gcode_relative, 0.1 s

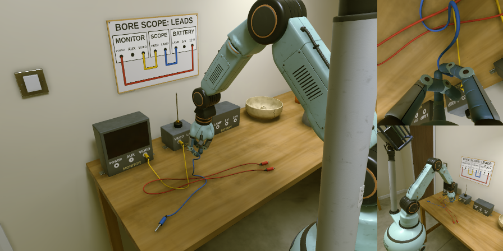R 509 30 71, 16 1 -99, 93 32 16, 13, tips 0 28 101, 10 1 144, -6 -1 142. Base. Camera -180 545 629, 74 -50 -45, -57 -82 -3

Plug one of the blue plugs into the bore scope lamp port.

G91 G1 X7.0 Y-11.2 Z0.3 A-0.1 B-0.1 C-4.0 S10.6
